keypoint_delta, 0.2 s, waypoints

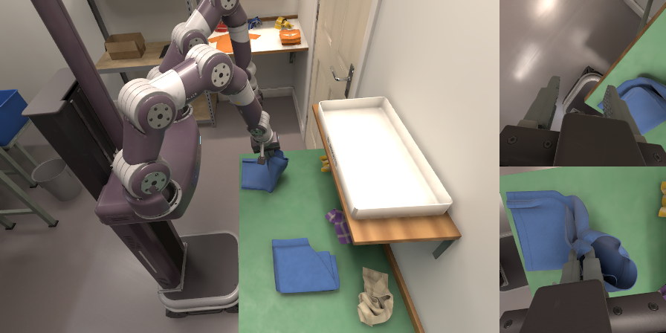R 25 743 748, 16 94 30, 98 -18 2, 7. L -28 738 986, 10 99 5, 45 0 -89, 59. Base. Camera 1653, -5 73 68, 100 7 0

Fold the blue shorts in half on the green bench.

R488469499500500500491503499 B500500500
